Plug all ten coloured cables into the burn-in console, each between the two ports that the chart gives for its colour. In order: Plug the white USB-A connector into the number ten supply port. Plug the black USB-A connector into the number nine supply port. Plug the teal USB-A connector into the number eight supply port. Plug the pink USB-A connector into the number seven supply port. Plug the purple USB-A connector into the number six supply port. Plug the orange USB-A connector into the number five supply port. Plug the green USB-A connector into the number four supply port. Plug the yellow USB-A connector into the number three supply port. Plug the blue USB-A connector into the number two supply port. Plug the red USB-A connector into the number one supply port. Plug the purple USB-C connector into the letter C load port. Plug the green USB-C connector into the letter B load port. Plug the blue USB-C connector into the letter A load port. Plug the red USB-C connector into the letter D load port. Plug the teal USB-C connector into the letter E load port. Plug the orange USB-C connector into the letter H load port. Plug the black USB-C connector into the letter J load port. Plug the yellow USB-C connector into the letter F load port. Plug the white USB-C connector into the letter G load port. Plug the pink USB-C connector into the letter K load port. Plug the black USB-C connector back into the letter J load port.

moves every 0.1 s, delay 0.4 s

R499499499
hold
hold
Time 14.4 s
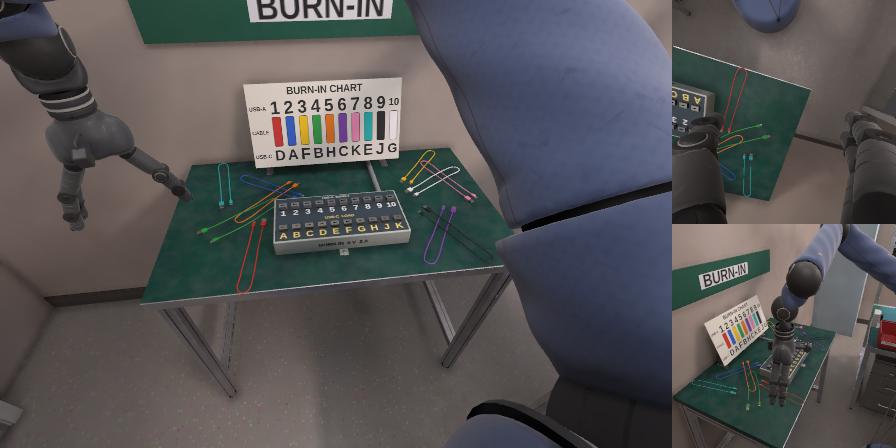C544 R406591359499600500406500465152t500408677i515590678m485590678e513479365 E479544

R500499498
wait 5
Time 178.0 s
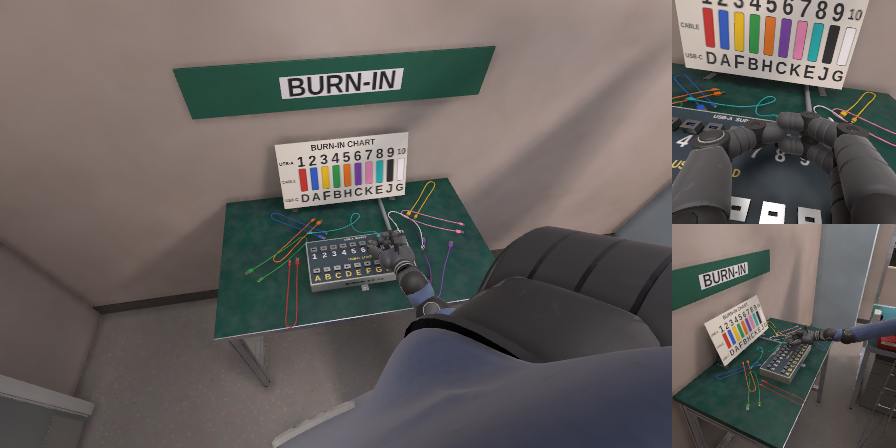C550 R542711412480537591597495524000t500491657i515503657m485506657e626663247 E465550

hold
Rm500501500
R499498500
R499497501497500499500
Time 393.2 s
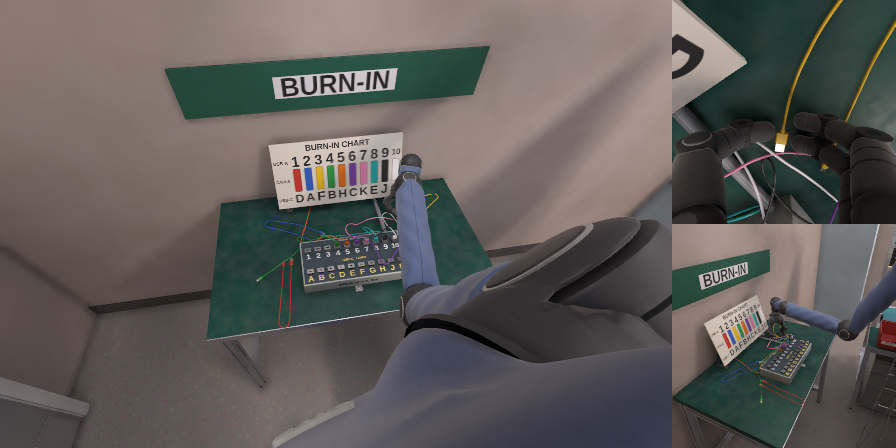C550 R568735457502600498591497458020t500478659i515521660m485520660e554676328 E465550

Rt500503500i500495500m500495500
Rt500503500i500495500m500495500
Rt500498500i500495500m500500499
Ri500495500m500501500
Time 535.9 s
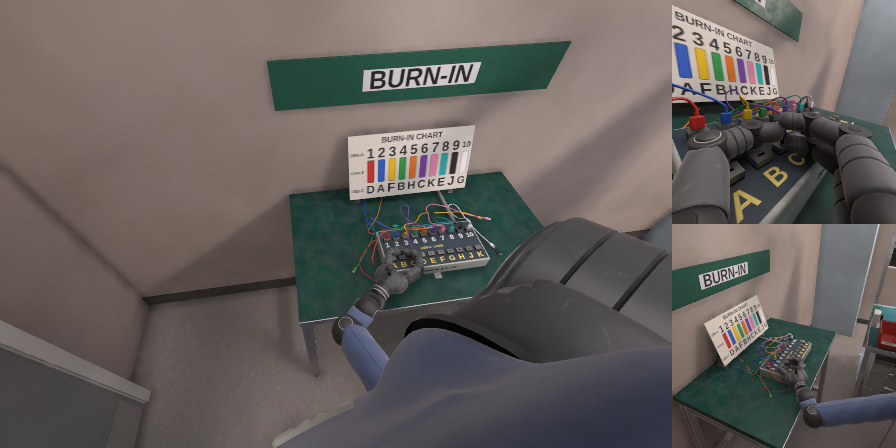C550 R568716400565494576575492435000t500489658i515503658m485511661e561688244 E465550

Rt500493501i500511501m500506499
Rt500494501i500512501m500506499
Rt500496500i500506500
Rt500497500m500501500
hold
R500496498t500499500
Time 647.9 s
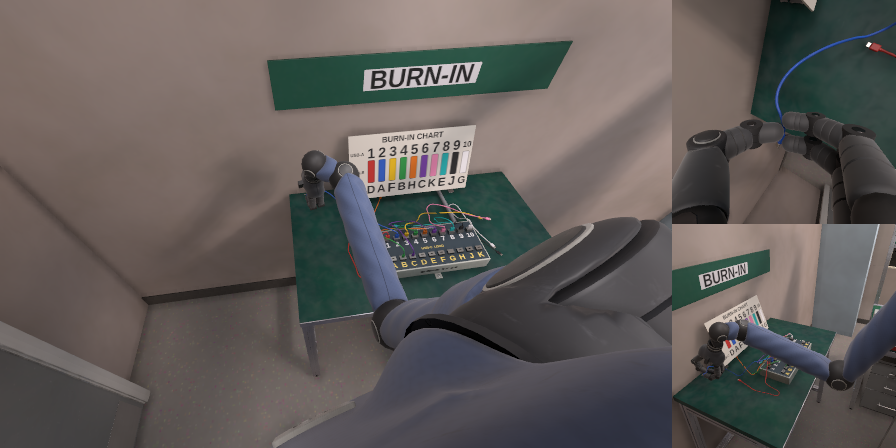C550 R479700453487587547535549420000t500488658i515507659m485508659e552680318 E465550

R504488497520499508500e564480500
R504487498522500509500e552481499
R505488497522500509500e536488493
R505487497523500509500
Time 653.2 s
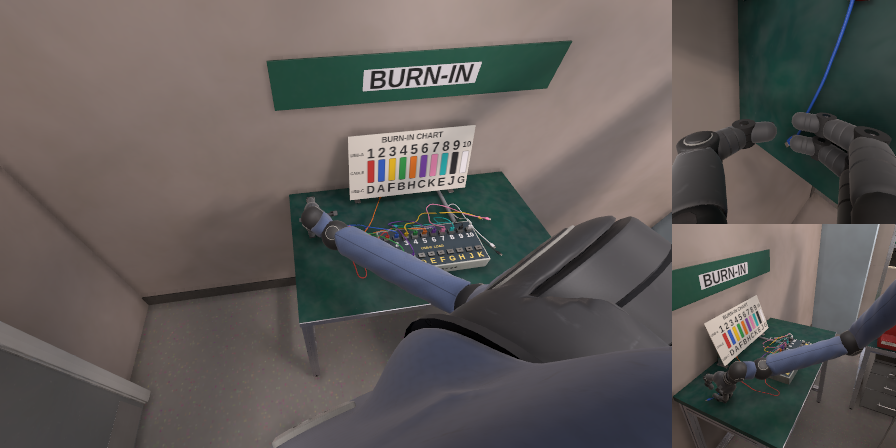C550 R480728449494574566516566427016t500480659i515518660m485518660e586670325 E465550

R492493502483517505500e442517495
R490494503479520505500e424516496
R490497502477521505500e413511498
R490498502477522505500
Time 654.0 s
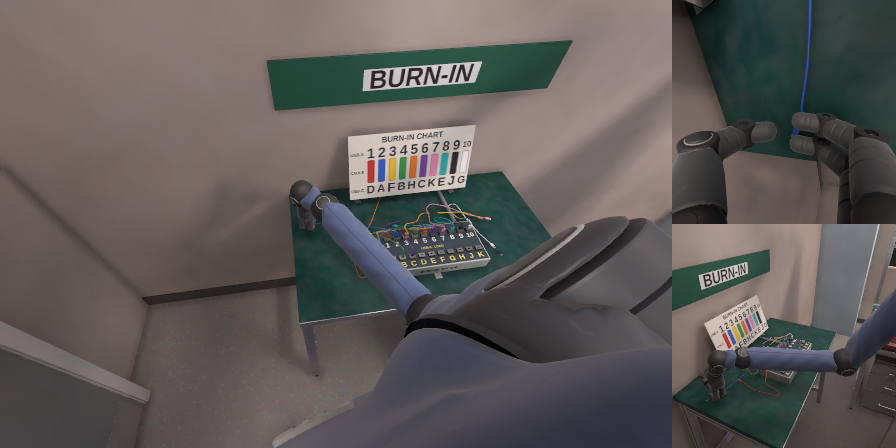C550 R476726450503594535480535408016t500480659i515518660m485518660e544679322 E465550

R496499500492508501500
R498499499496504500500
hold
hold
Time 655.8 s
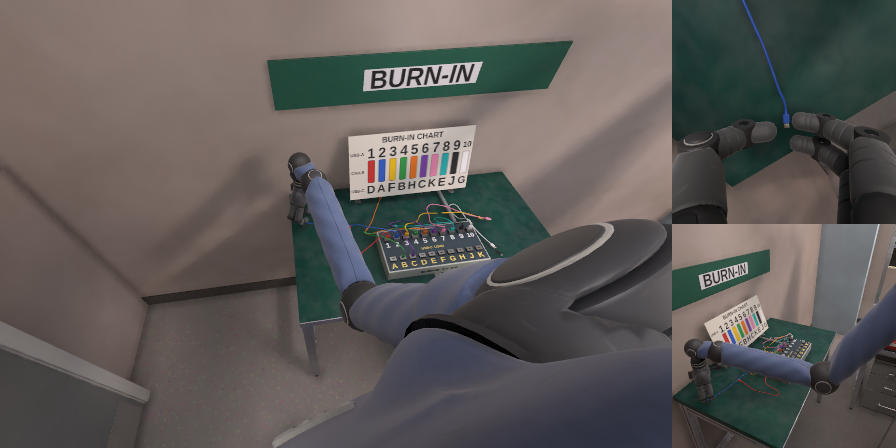C550 R473728450500600500450500413016t500480659i515518660m485518660e518673328 E465550

R501504497500496501500
R502504497500496501500
R502503497500496501500
R502503497500496501500
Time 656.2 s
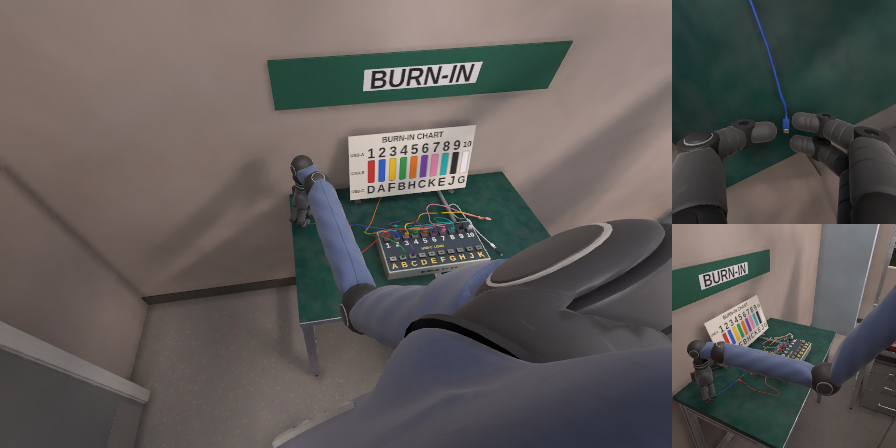C550 R473730449498600500456499410016t500480659i515518660m485518660e518674326 E465550

R502503497501495501500
R502504497501496500500
R501503498500498500500
R500503498
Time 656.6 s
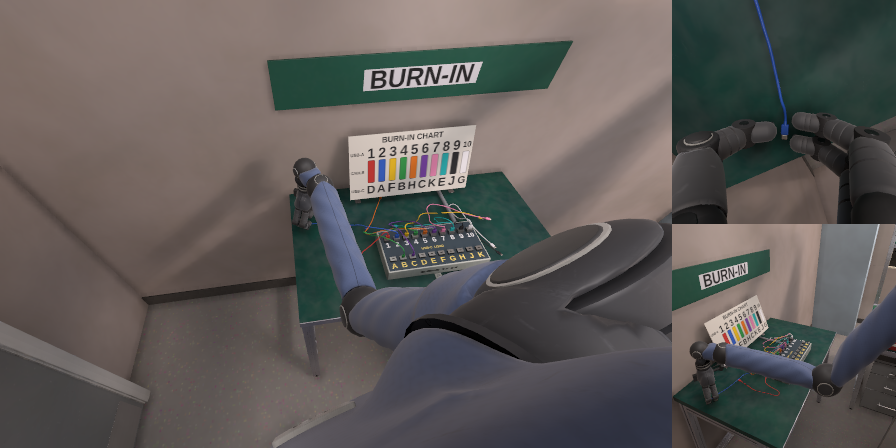C550 R474732448497600500462498408016t500480659i515518660m485518660e518674325 E465550

R499503499
R500503498
R500503499
R500503498
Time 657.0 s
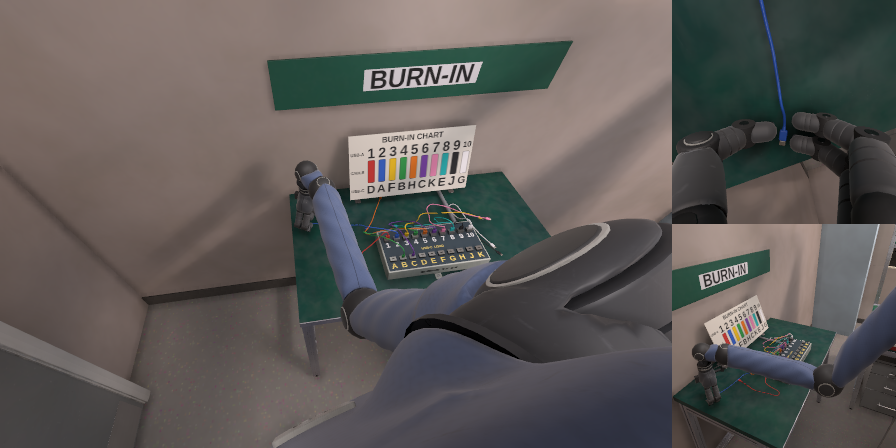C550 R475734448496600500466499406016t500480659i515518660m485518660e518675325 E465550

R500498498i500500501
hold
hold
hold
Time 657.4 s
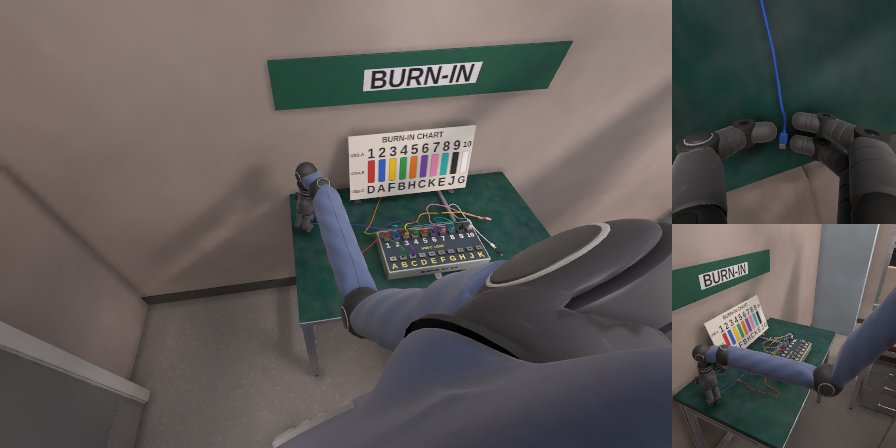C550 R475736448496600500466499406016t500480658i515518659m485518660e519675325 E465550

hold
hold
R499498499500500501500
R499499499500500504500
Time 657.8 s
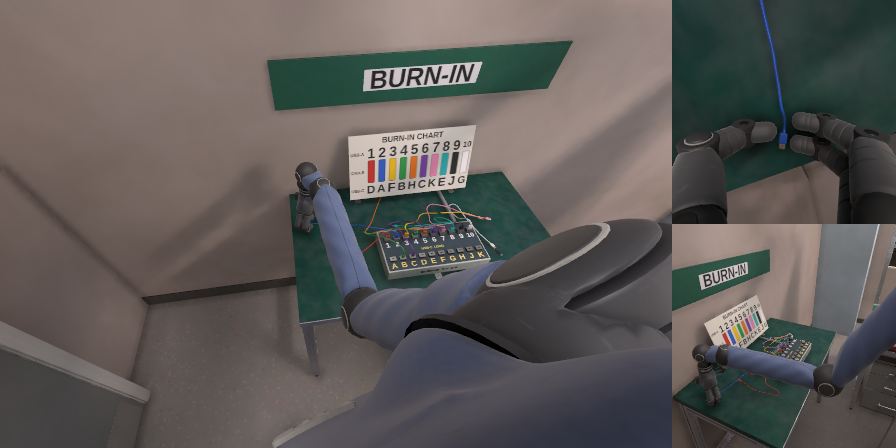C550 R475736448496600500466498406016t500480658i515518660m485518660e519675325 E465550

R499499499500500505500t500505500i500495500m500495500
hold
Rm500495500
Rt500504500i500496500m500495500
Ri500496500m500495500
Rt500503500i500496501m500495500
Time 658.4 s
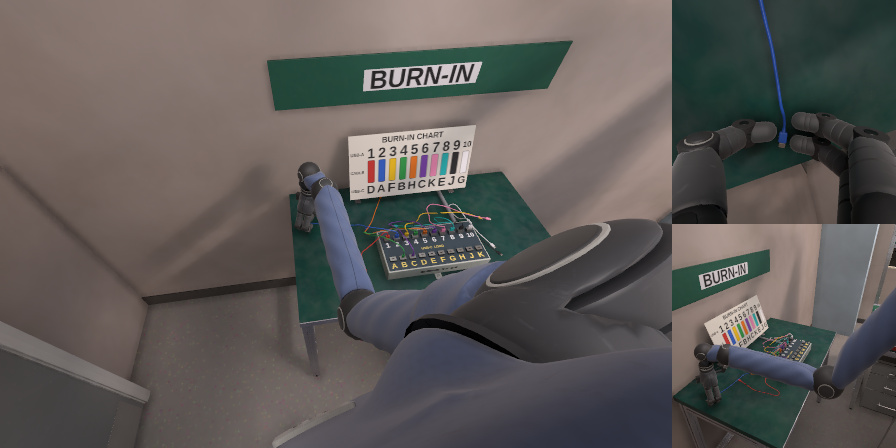C550 R475736448492600499466496406012t500482658i515516660m485516660e516675323 E465550

R500500498t500498500i500496501m500501500
Ri500496501
R500499499i500495500
Ri500495500
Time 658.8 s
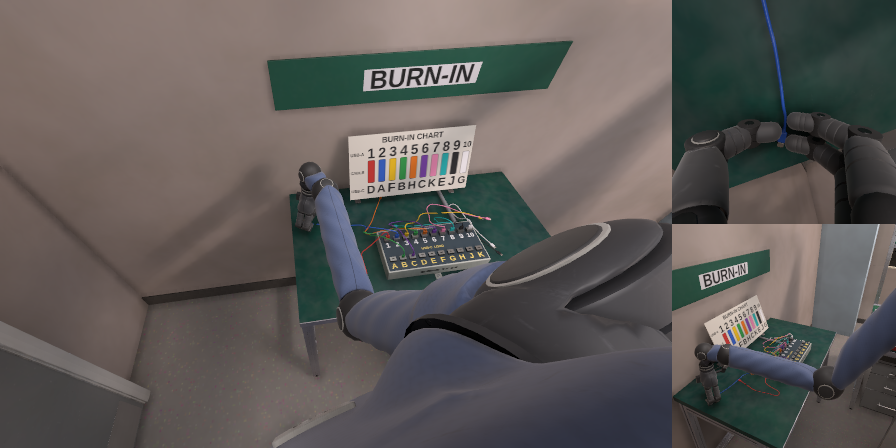C550 R475736448492600499466497406003t500486659i515511659m485511660e516675323 E465550

Ri500495500
Rt500503499i500501500m500498499
R500499498t500504498i500500499m500496498
hold
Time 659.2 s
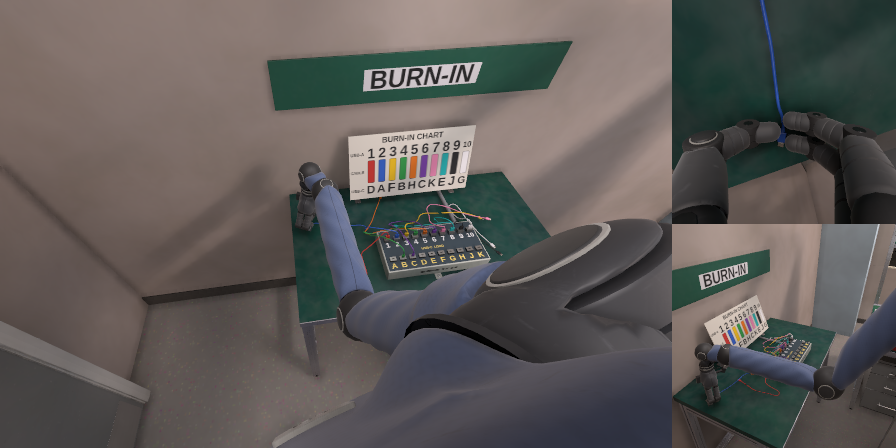C550 R475736448492600499466497406003t500484659i515507660m485512660e516675323 E465550

Rm500497499
R499499499t500503499
Rt500502500m500499500
hold
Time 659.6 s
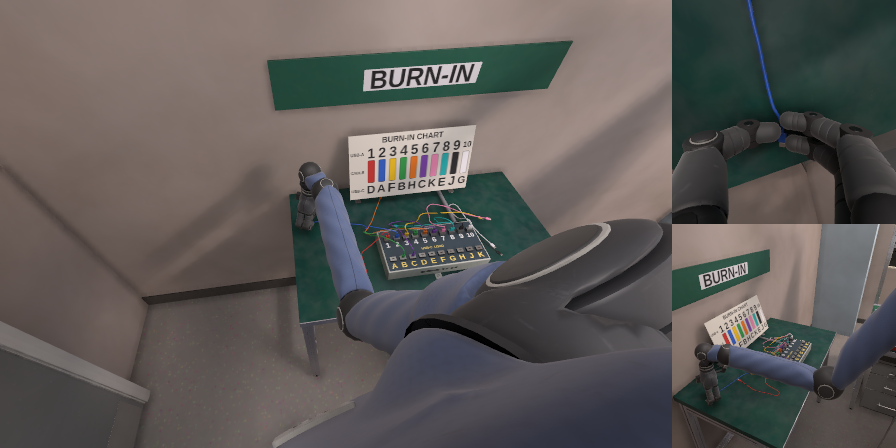C550 R475736448492600499466497406000t500485658i515505659m485512660e516675323 E465550

Rt500503499m500498499
hold
hold
R500498498
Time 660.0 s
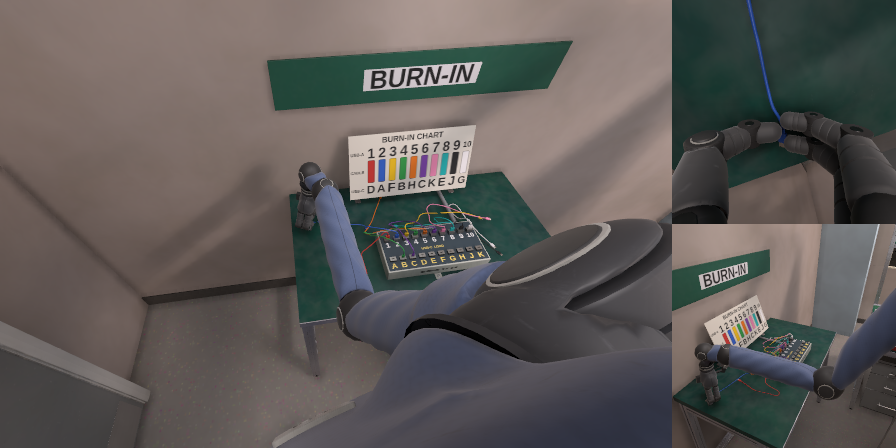C550 R474736448492600499466497406000t500486658i515505659m485511659e516675323 E465550

R500496498
R500494499i500499500m500497500
R500492499t500504498
R500491499i500498500
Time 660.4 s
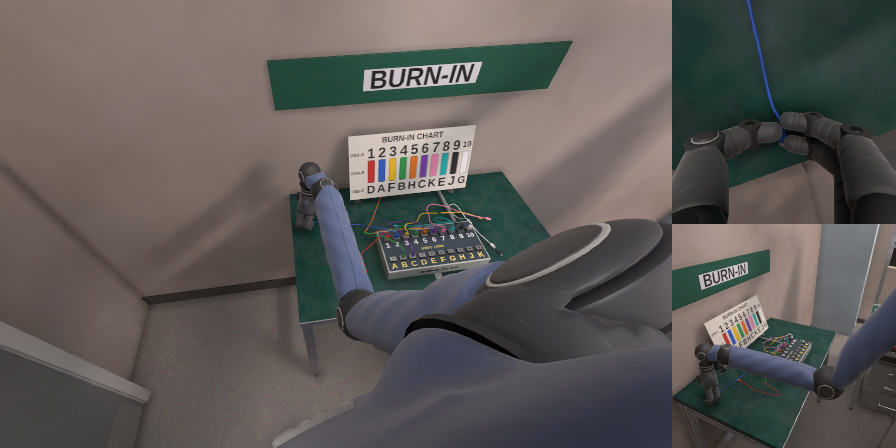C550 R474736448492600499466497406000t500486658i515505659m485511659e516675323 E465550

R499491499t500505497m500497499
R499493499i500498499m500496499
Rt500505497i500498499
hold
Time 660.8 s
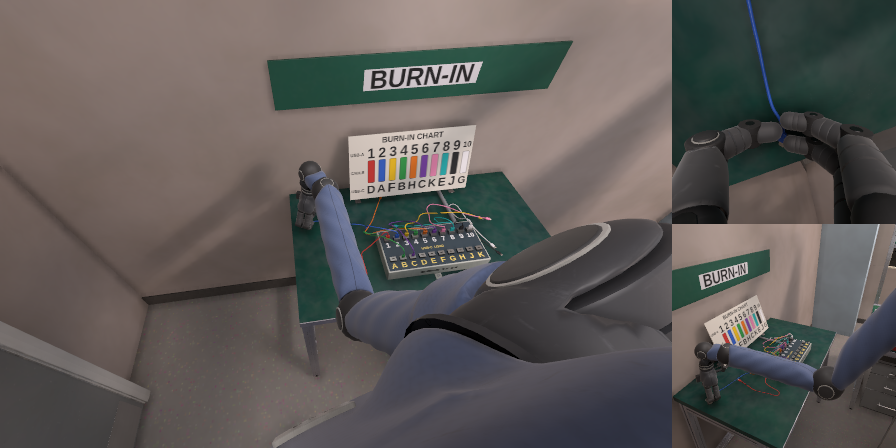C550 R475734447491600499466497406000t500486659i515504659m485510659e516675323 E465550

Rt500506497i500498499
R500499499499500500500
R500501499497500499500
R499504499495500499500
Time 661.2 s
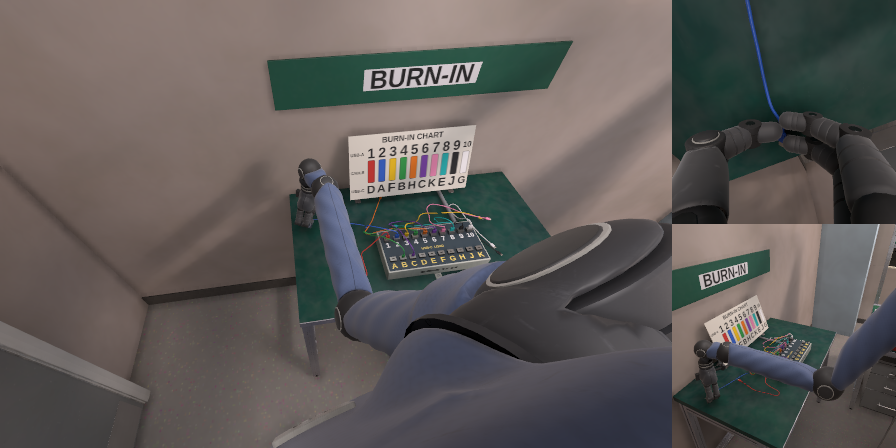C550 R475732448492600499466497406000t500486659i515503659m485510659e515674323 E465550

R499504500495500499500
R500504499496500499500
R501501499498500499500t500503497i500502500m500499499
R500499499t500498498i500509501m500504500
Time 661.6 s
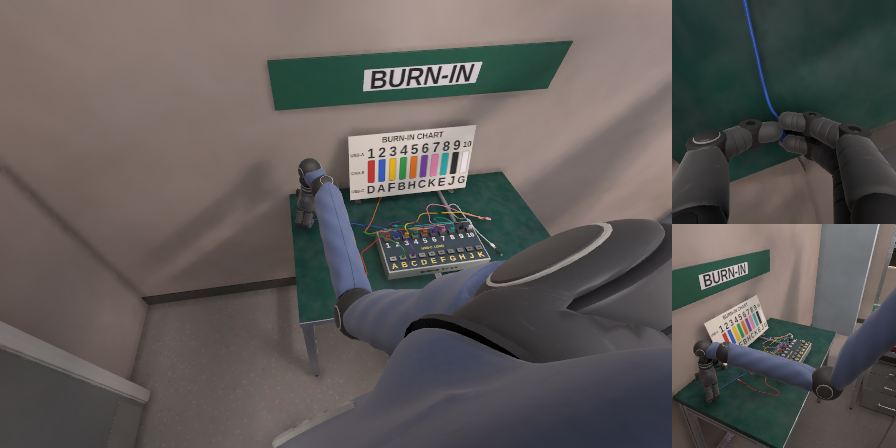C550 R475733448492600496466494406000t500487660i515503659m485510659e514673326 E465550

Rt500495500i500513502m500507501
Rt500494500i500512501m500508501
hold
Rm500502500
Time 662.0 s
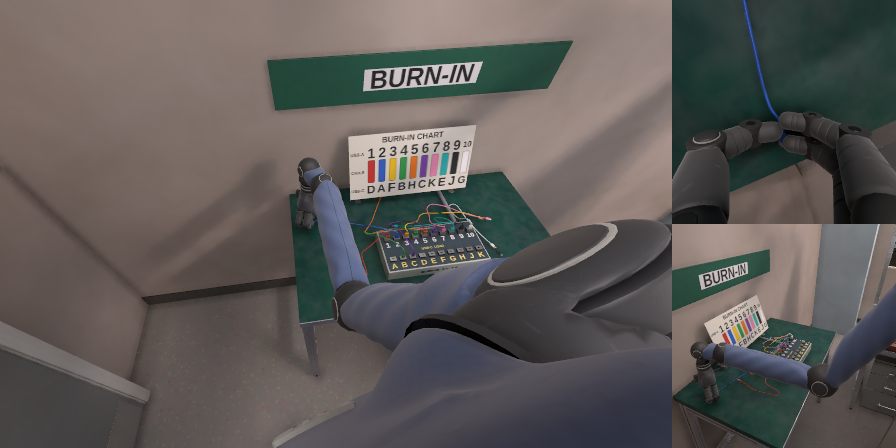C550 R475735447493599491466489406000t500487659i515504659m485510659e513672328 E465550

hold
hold
hold
hold
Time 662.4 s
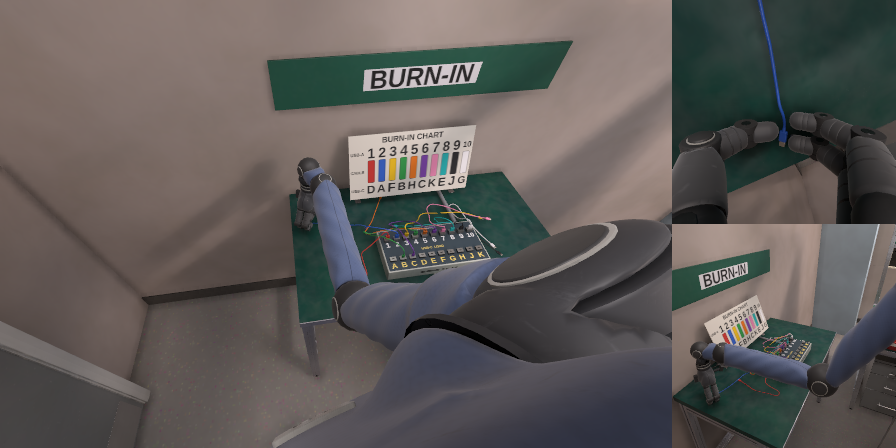C550 R475735448493599491466490406014t500481659i515517660m485518660e513672328 E465550

R500499499
R500500499
R500501499
R500502498
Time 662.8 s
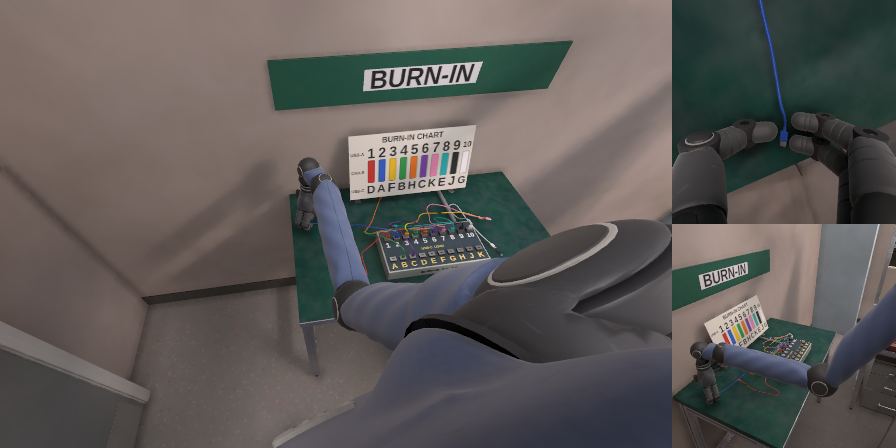C550 R475735448493599491466490406015t500481659i515518660m485518660e513672328 E465550

R500498499
R500498498t500500501
hold
hold
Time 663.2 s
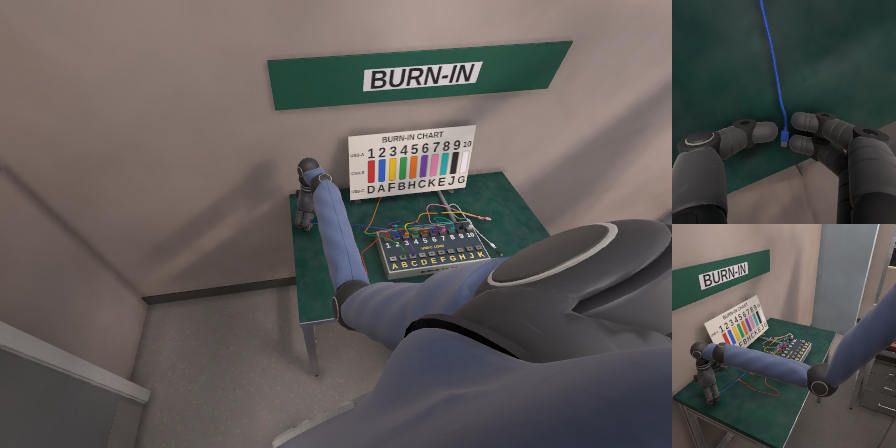C550 R475735448493599492466490406014t500481658i515518660m485518660e514672328 E465550

hold
hold
hold
hold
